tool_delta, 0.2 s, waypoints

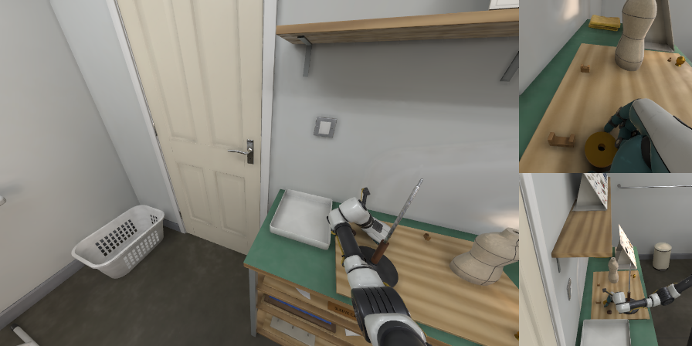R 491 588 499, 28 87 41, 82 0 -57, 38, tips 15 10 124, 15 83 126, 6 43 74, -10 40 66, -21 39 59. Base. Camera 612, 1 51 86, 100 -1 0

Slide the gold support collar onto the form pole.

R500500500499499500475t500510500i500489500m500500500r500500498l500500499 B500500500
